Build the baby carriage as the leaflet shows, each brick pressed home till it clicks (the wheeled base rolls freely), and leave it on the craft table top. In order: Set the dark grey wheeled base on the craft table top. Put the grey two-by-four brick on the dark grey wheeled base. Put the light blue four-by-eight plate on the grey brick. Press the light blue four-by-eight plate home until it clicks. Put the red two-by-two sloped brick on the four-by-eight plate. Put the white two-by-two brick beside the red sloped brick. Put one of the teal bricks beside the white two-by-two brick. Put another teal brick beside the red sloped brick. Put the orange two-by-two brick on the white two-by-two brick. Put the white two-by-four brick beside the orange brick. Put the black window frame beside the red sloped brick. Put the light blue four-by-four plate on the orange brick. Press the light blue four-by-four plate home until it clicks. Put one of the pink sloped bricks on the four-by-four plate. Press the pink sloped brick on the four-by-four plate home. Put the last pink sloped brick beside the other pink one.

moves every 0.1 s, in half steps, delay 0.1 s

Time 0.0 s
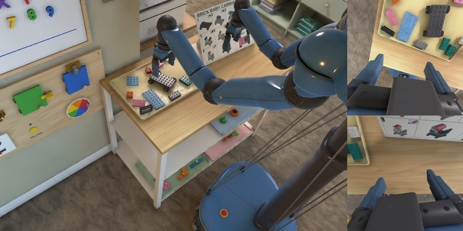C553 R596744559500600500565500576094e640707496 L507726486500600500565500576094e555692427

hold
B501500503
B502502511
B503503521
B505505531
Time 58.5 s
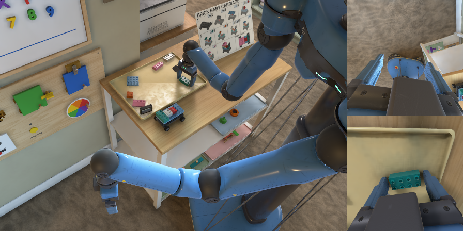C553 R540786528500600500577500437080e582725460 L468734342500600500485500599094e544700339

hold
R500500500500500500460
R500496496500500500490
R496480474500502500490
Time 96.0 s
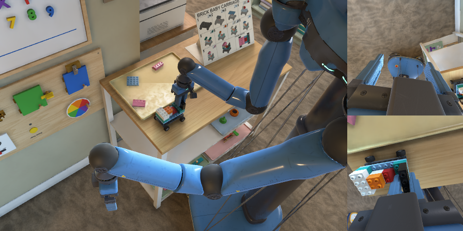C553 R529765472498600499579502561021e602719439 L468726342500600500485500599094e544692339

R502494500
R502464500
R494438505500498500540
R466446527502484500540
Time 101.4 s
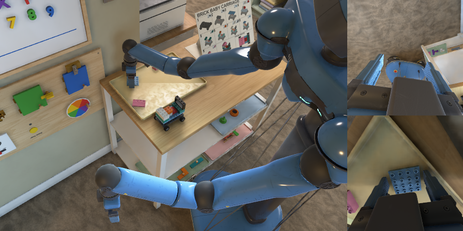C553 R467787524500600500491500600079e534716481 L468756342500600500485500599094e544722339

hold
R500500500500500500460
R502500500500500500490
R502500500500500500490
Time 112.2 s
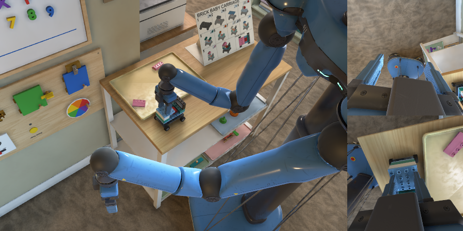C553 R510761459500600500436500577038e586725445 L468731342500600500485500599094e544697339

R435490564500446500500
R426504573500440500500
R424514573500440500500
R428530571500442502500
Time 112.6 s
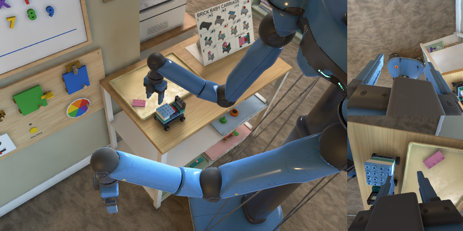C553 R497758471500600500413501548060e571722450 L469731342500600500485500599094e544697339

R435544564500446502500
R452556548502458502500
R467564533502472502500
R481560518502486502500
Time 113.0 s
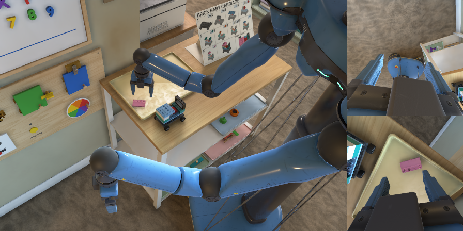C553 R484766484501600499401501514076e557716457 L468731342500600500485500599094e544697339

R493548507500494502500
R498528500
hold
hold
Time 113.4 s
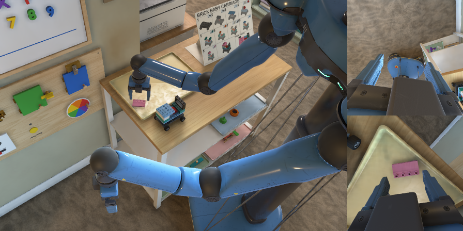C553 R480778487501600499400501503076e555715459 L468731342500600500485500599094e544697339

hold
R500514500
R500526500
R500528500
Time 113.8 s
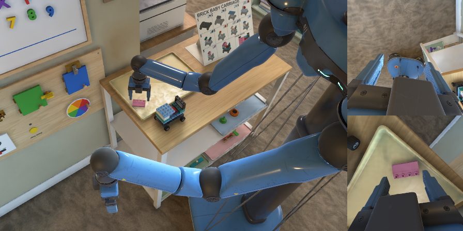C553 R480778487500600500400500504076e555715458 L468731342500600500485500599094e544697339

R500526500
R500522500
R500516500
R500508500
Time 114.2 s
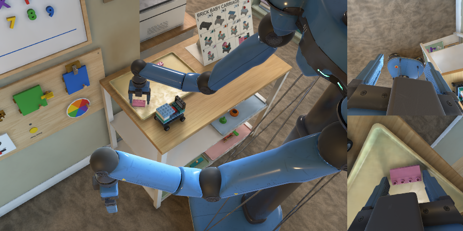C553 R480785487500600499400500504076e554714459 L468731342500600500485500599094e544697339

R502502500
hold
R500498500502500500460
R500500500502500500460
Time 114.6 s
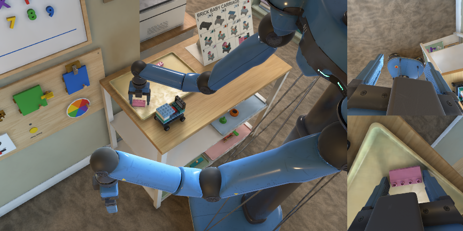C553 R480786487500600500400500504076e554714459 L468731342500600500485500599094e544697339

R502500500500500500460
hold
R500500500500500500460
R500500500500500500490
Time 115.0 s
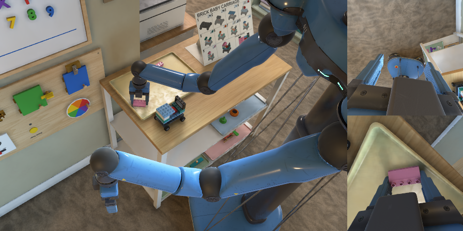C553 R480786487500600500400500504063e554714459 L468731342500600500485500599094e544697339

R500496500500500500490
R500490500500500500490
R500490500
hold
hold
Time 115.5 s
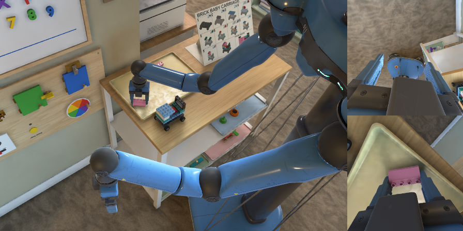C553 R480785487500600500400500504063e554714459 L468731342500600500485500599094e544697339

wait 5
R500494500 L500494500
R500484500e500486500 L500484500e500484500
R502474500e500472500 L500474500e500472500
R502474500e500472500 L500474500e500472500
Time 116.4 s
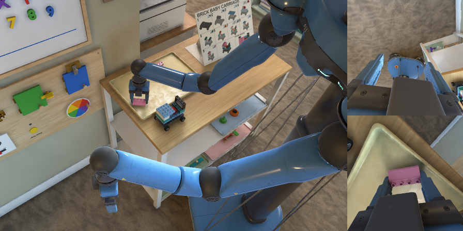C553 R480784487500600500400500504063e554713459 L468730342500600500485500599094e544696339

R502486500e500486500 L502486500e500486500
hold
hold
R500468500
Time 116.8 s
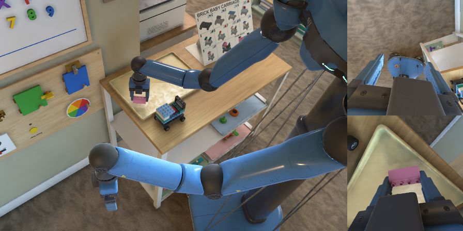C553 R480780487500600500400500504063e554710459 L468726342500600500485500599094e544692339

R502436498500502500500
R513418487500510500500
R528414473500522500500
R550432451500540498500
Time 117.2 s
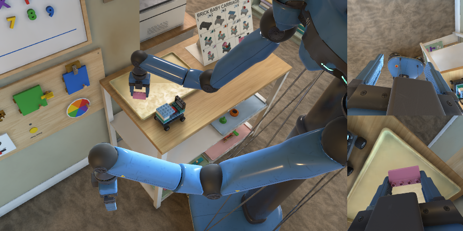C553 R481768486499600500400499507063e556711457 L468726342500600500485500599094e544692339

R566456434498554498500
R576476425498560498500
R579488423498562498500
R574496429500560498500
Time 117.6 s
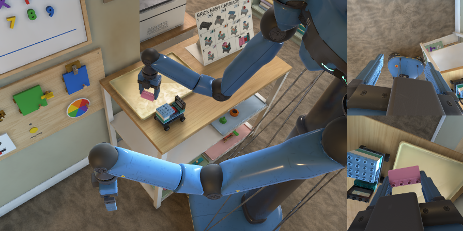C553 R492758475499600500407499537063e569716451 L468726342500600500485500599094e544692339

R565502438500554500500
R552508451498540500500
R537514465498528498500
R518510480498516498500
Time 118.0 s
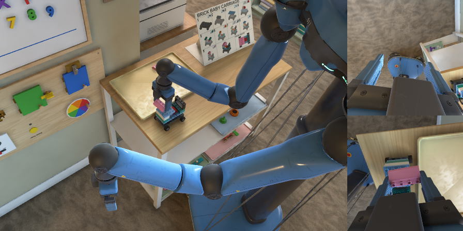C553 R509757460499600501433499574063e585719445 L468726342500600500485500599094e544692339

R505504493
hold
hold
R502504502
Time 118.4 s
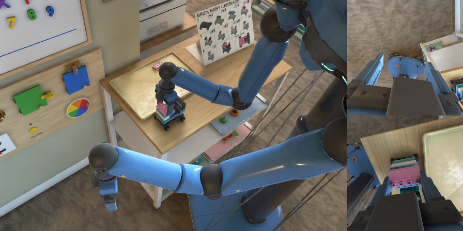C553 R511759457500600500438500579063e588720444 L468726342500600500485500599094e544692339

R502508502
R502510500
R500508500
R500504500502500500500
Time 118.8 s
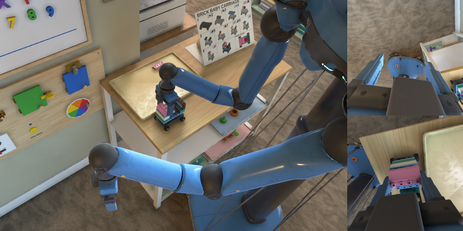C553 R511760458500600500438500579063e588720444 L468726342500600500485500599094e544692339

hold
R500498500
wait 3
R500500500
R500502500
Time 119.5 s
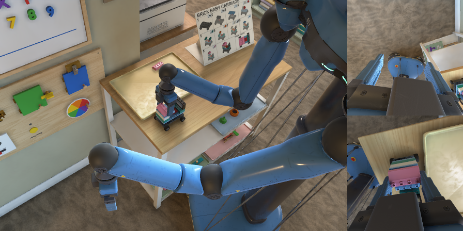C553 R511761458500600500438500579063e588720444 L468726342500600500485500599094e544692339

R500504498
R500504500
R502508500
R502512500
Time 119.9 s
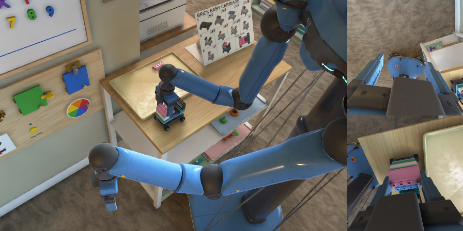C553 R511761457500600500438500579063e588720444 L468726342500600500485500599094e544692339

hold
hold
hold
hold
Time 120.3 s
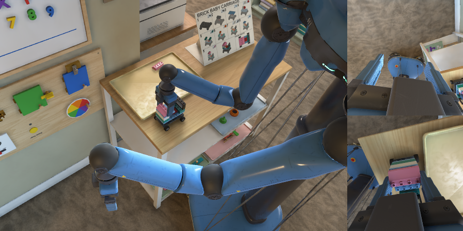C553 R511761457499600500438499579063e588720444 L469726342500600500485500599094e544692339

R502508500
R502502500
R502498500
R502492500
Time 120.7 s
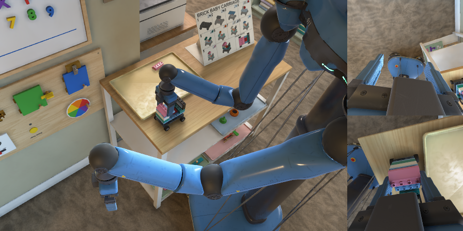C553 R511761457500600500438499579063e588720444 L468726342500600500485500599094e544692339

hold
hold
R500498500
hold
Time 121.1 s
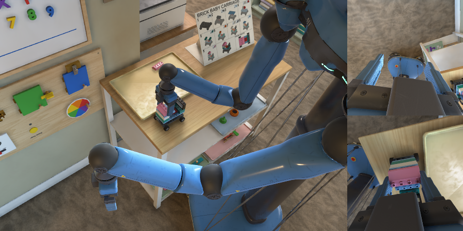C553 R511760457500600501438500579063e588720444 L468726342500600500485500599094e544692339

hold
hold
hold
R500502500
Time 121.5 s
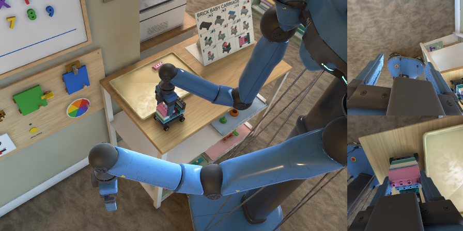C553 R511760457500600500438500579063e588720444 L468726342500600500485500599094e544692339

R500504500
R502506500
R502506500
R502508500
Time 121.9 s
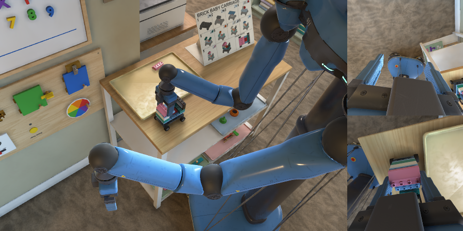C553 R511761457500600501438500579063e588720444 L468726342500600500485500599094e544692339

R500512500
hold
hold
hold
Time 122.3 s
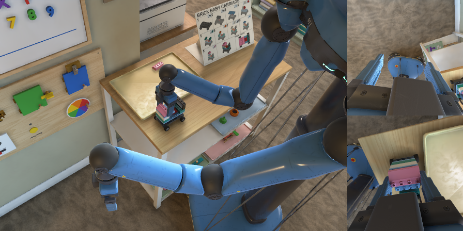C553 R511761457499600500438499579063e588720444 L469726342500600500485500599094e544692339

R502506502
R502502502500500498513
hold
hold
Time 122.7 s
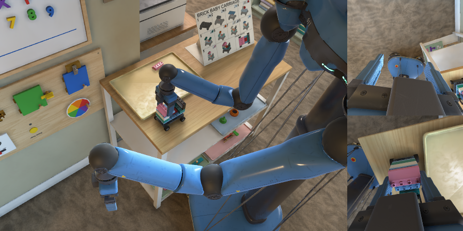C553 R511761458500600500438500579063e588720444 L468726342500600500485500599094e544692339

hold
hold
R500500500
R500494500
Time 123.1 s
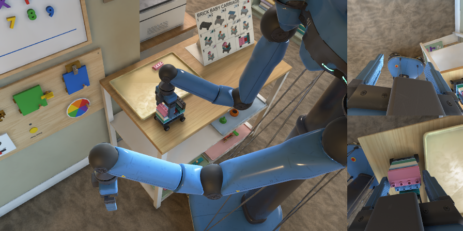C553 R511762458500600500438500579076e588720444 L468726342500600500485500599094e544692339

R502474500
R502458500
R500470500
R500490500
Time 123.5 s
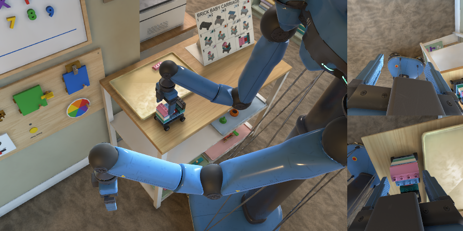C553 R511757458500600500438500579076e587720445 L468726342500600500485500599094e544692339

hold
R500500500498500500462
hold
hold
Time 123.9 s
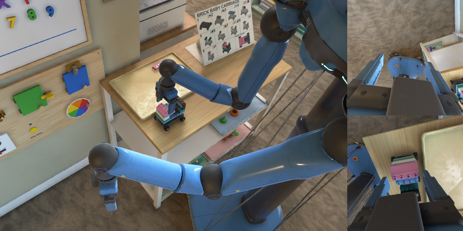C553 R511755458500600499438501579076e587720445 L468726342500600500485500599094e544692339

hold
hold
hold
hold
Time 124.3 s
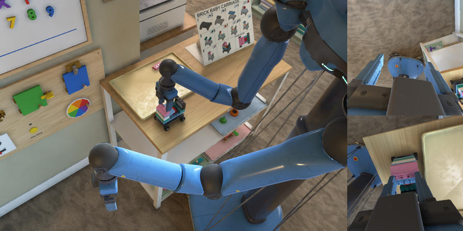C553 R511755458500600499438501579044e587720445 L468726342500600500485500599094e544692339

hold
R500500498
R493500493
R487502489
R489510493
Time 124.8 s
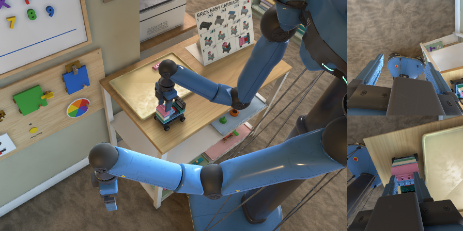C553 R510755456500600499438501579038e586719445 L468726342500600500485500599094e544692339

R496518498
R502520500
R504524502502500498500
R504528502500500496500
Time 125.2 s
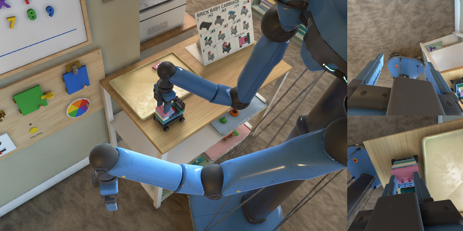C553 R509757456500600500438500579038e585719445 L469726342500600500485500599094e544692339

R502534502499500494500
hold
hold
hold
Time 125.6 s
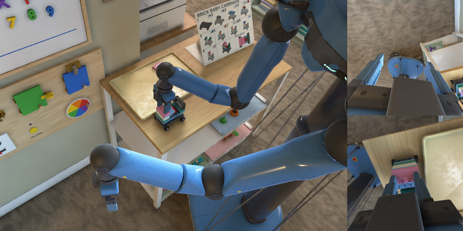C553 R509757456501600501438500579038e584719445 L469726341500600500485500599094e544692339

hold
R502516502498500500500
R502502504498500502500
R500486522498508502500
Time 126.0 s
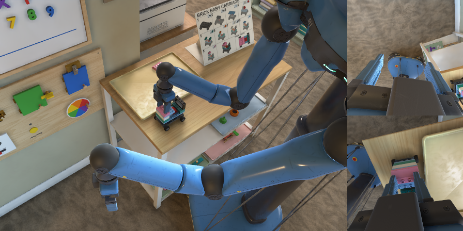C553 R509757456501600501438500579038e584719445 L469726341500600500485500599094e544692339

R496472547498518502540
R495474577498530502540
R495486601500542500540
R494498615502546500540
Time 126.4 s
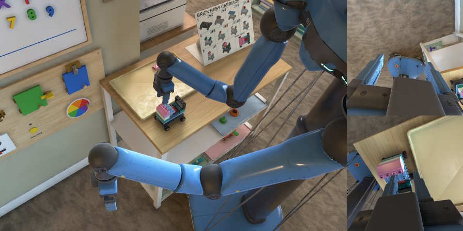C553 R508753469500600499453500588043e582719447 L468726342500600500485500599094e544692339

R490506617502546500530
R490508617500546500500
R490508617500548500500
R492508617502548500500
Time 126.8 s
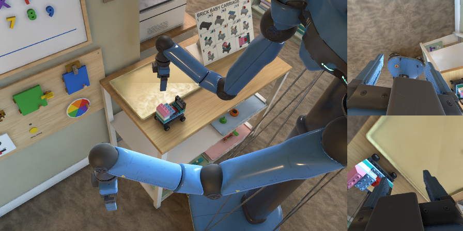C553 R506754491500600499482501598079e574717454 L468726342500600500485500599094e544692339

R492506617502546500500
R492506617502546500500
R491508619502548500500
R491508619502548500500
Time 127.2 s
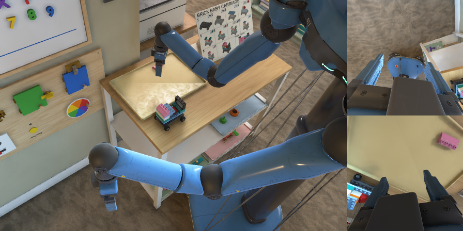C553 R504756520500600499523501597080e565712467 L468726342500600500485500599094e544692339

R492506617502546500500
R492506609502544500500
R493506597502540500500
R495504579502532500500
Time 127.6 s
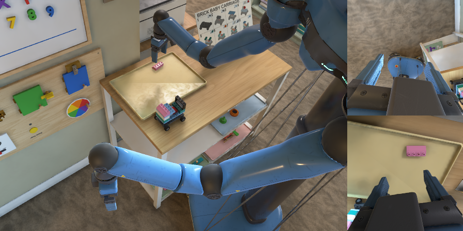C553 R502757542500600499551501586080e556702484 L468726342500600500485500599094e544692339

R495502559502524502500
R495500531502512502500
hold
R500500500
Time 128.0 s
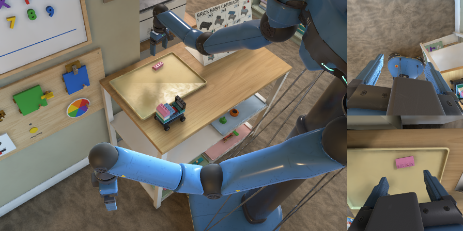C553 R501758556500600500566500575080e552692494 L468726342500600500485500599094e544692339

hold
hold
R500508500e500508500 L500508500e500508500
R500524500e498524500 L500524500e500524500
